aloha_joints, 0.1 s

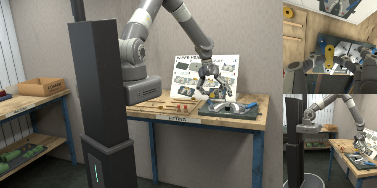R joints -23 44 -24 105 7 36 39, 615 3 85, 8 -13 -99, 54 -83 15, 20, tips 0 -24 158, 30 94 176, 0 19 161, -30 95 176. Torso joints 852. Base. Camera -561 -864 523, 59 76 -27, 77 -63 -9
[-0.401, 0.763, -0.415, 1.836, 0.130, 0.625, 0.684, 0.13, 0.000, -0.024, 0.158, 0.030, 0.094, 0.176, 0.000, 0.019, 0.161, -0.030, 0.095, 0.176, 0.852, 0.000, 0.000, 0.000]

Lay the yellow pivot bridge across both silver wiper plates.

[-0.449, 0.813, -0.502, 1.782, 0.184, 0.708, 0.878, 0.03, 0.000, -0.012, 0.153, 0.030, 0.094, 0.176, 0.000, 0.000, 0.151, -0.030, 0.095, 0.176, 0.852, 0.000, 0.000, 0.000]
